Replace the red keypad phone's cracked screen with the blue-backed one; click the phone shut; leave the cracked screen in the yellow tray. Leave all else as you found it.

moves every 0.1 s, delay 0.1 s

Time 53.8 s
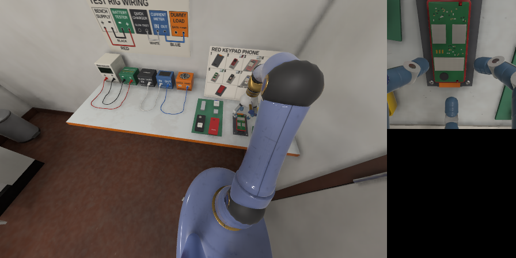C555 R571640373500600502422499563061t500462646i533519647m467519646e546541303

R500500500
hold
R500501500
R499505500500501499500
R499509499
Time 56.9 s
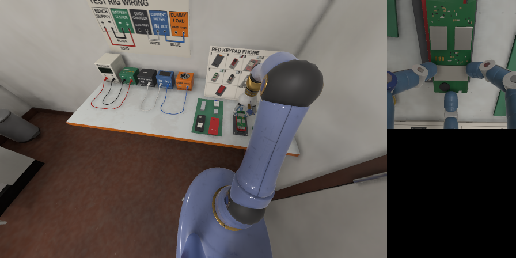C555 R566637376502600507423497563040t500472646i524514646m476513646e544539301

R468486520514499499500
R465487523517500499500
R462489524516500500500
R460493526513499502500
R459498528507499503500
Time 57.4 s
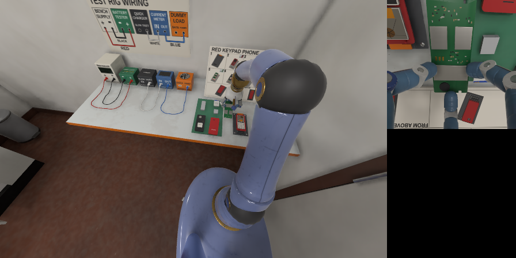C555 R547630390503595532422482560040t500472646i524514646m476513646e538536296

R458503529500499503500e484513524
R459510529492499502500
R461514528487499501500
R466517526485500501500
R470518522485500500500
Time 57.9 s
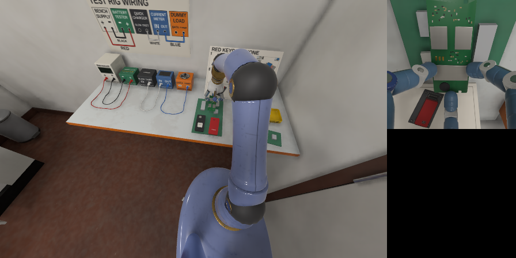C555 R526636404499599517422489562040t500472646i524514646m476513646e529550316

R476519518488500499500
R481518514491500499500
R487517510494500500500
R492516506497500500500
R497512502
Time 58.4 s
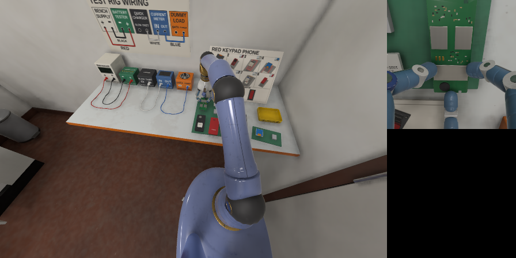C555 R517645410501600501422500563039t500472646i524514646m476513646e525567330

R499508500
hold
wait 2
Rt500504498i493495497m507497497
Rt500497500i500500499m499501499
Rt500489501i509505501m491506501
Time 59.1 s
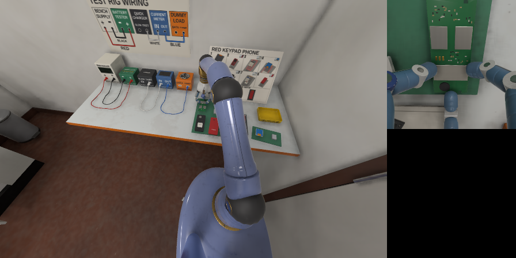C555 R516647411501600501422500563040t500472645i524514646m476513646e525567330

Rt500487501i512506501m488508501
Rt500488501i512506501m487508501
R500498500t500495500i506503500m494504500
R500494500t500499500i502501500m498501500
R500490499
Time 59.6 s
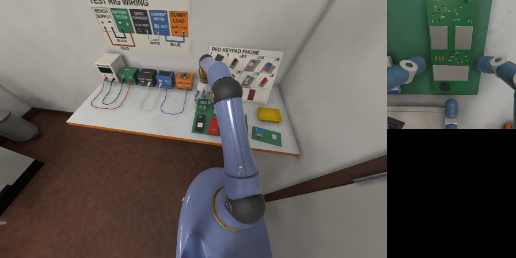C555 R516647410501600501422500563068t500458646i536521646m464521646e525567330

R499487493
R498486486
R498487484
R498489486
R499494491
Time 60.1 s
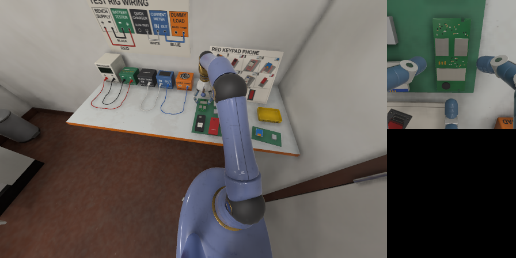C555 R515640405500600502422499563067t500458646i536520646m464521646e525560324

hold
hold
hold
hold
Rt500494502i505503502m495503502
Rt500485503i516510503m484509503
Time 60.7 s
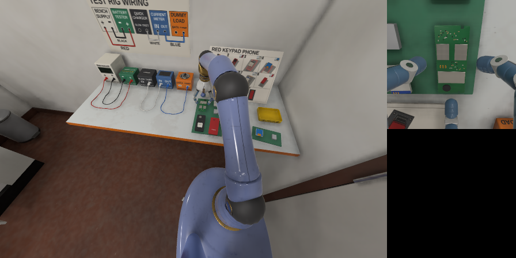C555 R515640404501600501422500563070t500457647i537521647m463521647e525559324

Rt500469502i527516502m473516502
Rt500469499i528517498m472517498
Ri520511497m481511497
Rt500488497
hold
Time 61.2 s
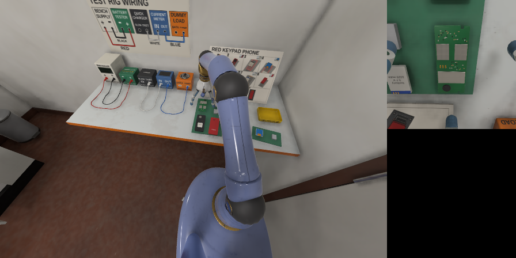C555 R515640404501600501422500563142t500420647i571541647m430540647e525559324

hold
Rt500499500
R501499499t500506500i497499499m502499499
R505495497501500500500t500513500i492496499m506496499
R511490494504500501500t500512500i490495500m509495500
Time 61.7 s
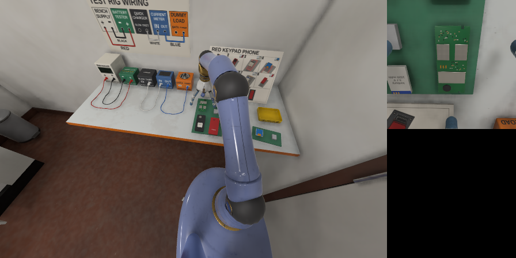C555 R516639403501600502422499563138t500424647i567539647m433539647e525558323

R521488488508500501500t500510500i490494500m510494500
R530490483513500501500t500506500i490494500m510494500
R537492479516500501500t500505500i490494500m510495500
R540494476516500500500t500504500i490494500m510495500
R543497475513500498500t500506500i490494500m510494500
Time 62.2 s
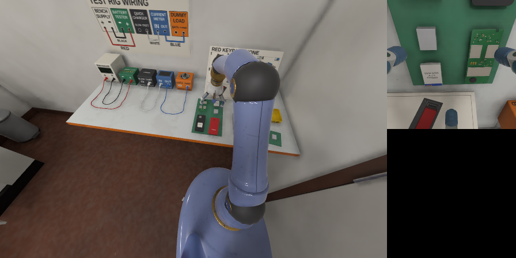C555 R532634395499597526422483560106t500436647i551530647m448530647e533541304

R545500475508501497500t500507500i490494500m510494500
R547503476499501497500t500508500i490494500m510494500
R546506477490501498500t500508500i490494496m510494496
R543509479485501499500t500508500i490494492m510494492
R539510481483500500500t500509500i489494488m511494488
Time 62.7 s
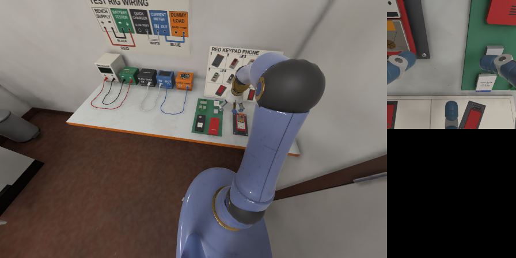C555 R557636382503598521422489562073t500448647i535520643m465520643e541537298

R534511484483500501500t500510498i496498494m504498494
R529513487486500502500t500511492i497498494m503498494
R520513490491500501500t500512488i498499496m503498496
R512511494495500500500t500511490i499499499m501499499
R505506497t500506499i495497497m505497497
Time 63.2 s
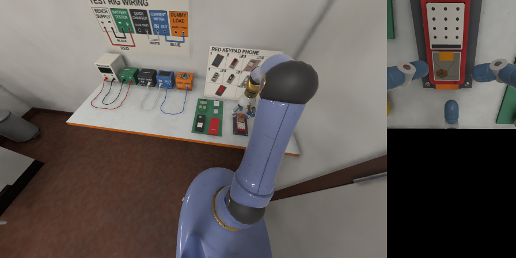C555 R570643375501600501422500563050t500466636i528516633m472516633e546542306

R502502499t500496503i499500499m501500499
Rt500499499
Rt500502496i500501500m499500500
Rt500501498i501500501m499500501
R500505500500501500500t500501498i500499500m500499500
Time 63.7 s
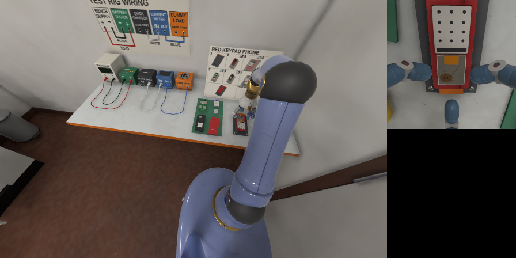C555 R571644374501600500422501563047t500468635i526516632m473515632e546543306

R500510500t500501498i501500500m499500500
R500512500
R500511500m500501500
R500508500
R500506500t500502500i498499500m502499500
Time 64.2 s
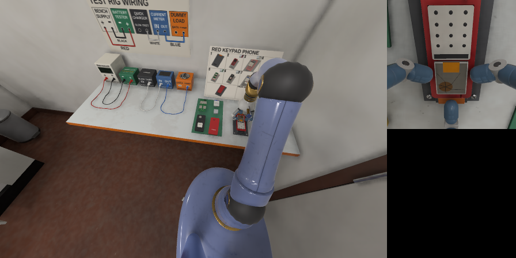C555 R571649374501600500423501563047t500469633i527516632m473516632e547544308

Rt500507500i493496500m507496500
Rt500510500i490494500m510494500
Rt500501500i493496501m506496501
Rt500503498i498498498m499500499
Rt500505496i495496496m501500497
